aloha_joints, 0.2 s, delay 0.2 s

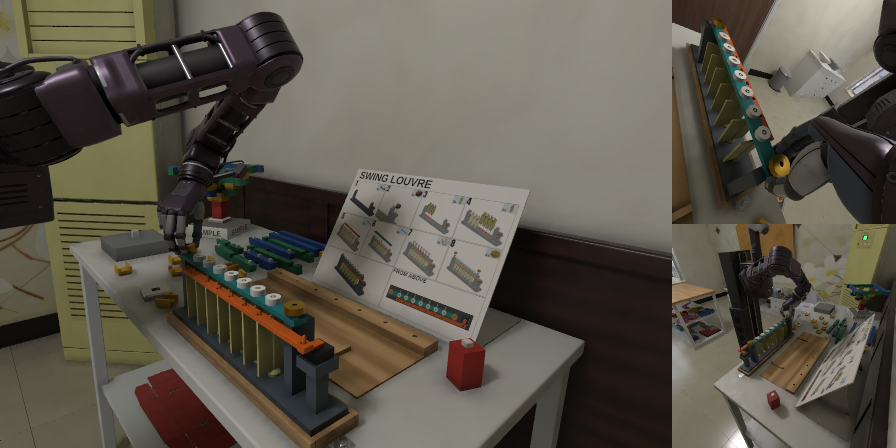R joints 117 32 -132 124 129 -77 -130, 294 -141 929, 0 0 -100, -95 -31 0, 31, tips 13 17 105, 20 61 105, 6 61 105, -8 34 53, -18 33 49. Torso joints 636. Base. Camera -162 -745 1143, 82 52 -23, 54 -84 2
[2.033, 0.561, -2.306, 2.168, 2.248, -1.339, -2.275, 0.38, 0.013, 0.017, 0.105, 0.020, 0.061, 0.105, 0.006, 0.061, 0.105, -0.008, 0.034, 0.053, -0.018, 0.033, 0.049, 0.636, 0.000, 0.000, 0.000]

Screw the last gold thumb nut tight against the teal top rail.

[2.177, 0.240, -2.400, 2.376, 1.949, -1.290, -2.750, 0.37, 0.013, 0.018, 0.105, 0.020, 0.060, 0.105, 0.006, 0.061, 0.106, -0.008, 0.034, 0.055, -0.018, 0.033, 0.049, 0.637, 0.000, 0.000, 0.000]
